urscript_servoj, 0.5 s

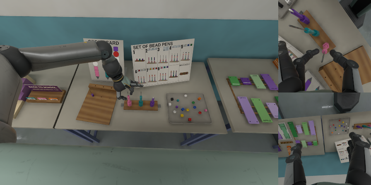R joints 2 141 -2 102 -77 50 16, 392 -502 536, 0 0 -100, 0 100 0, 126, tips 0 -75 145, 23 74 147, 0 74 147, -23 74 147. L joints 78 33 -96 97 -68 0 108, 480 81 135, -10 -25 -96, -72 69 -10, 28, tips 0 23 145, 23 -100 132, 0 -23 147, -23 -99 132. Torso joints 851. Base. Head 2 59. Camera 123 1 762, 52 2 -86, 4 -100 0
servoj([0.0431, 2.4628, -0.0328, 1.7858, -1.3436, 0.8712, 0.2859]) # right
rq_move(0) # right
set_thumb([0.000, -0.075, 0.145]) # right
set_index([0.023, 0.074, 0.147]) # right
set_middle([0.000, 0.074, 0.147]) # right
set_ring([-0.023, 0.074, 0.147]) # right
servoj([1.3550, 0.5760, -1.6779, 1.7016, -1.1878, -0.0012, 1.8917]) # left
rq_move(198) # left
set_thumb([0.000, 0.023, 0.145]) # left
set_index([0.023, -0.100, 0.132]) # left
set_middle([0.000, -0.023, 0.147]) # left
set_ring([-0.023, -0.099, 0.132]) # left
set_torso([0.851])
set_base([0.000, 0.000, 0.0000])
set_head([0.0351, 1.0233])

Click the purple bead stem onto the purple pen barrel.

servoj([0.0412, 2.4673, -0.0305, 1.7821, -1.3457, 0.8759, 0.2834]) # right
servoj([1.5112, 0.6445, -1.7008, 1.7469, -1.2344, 0.1733, 1.8649]) # left
set_index([0.023, -0.102, 0.130]) # left
set_ring([-0.023, -0.101, 0.130]) # left
set_torso([0.849])
set_base([0.000, 0.000, -0.0003])
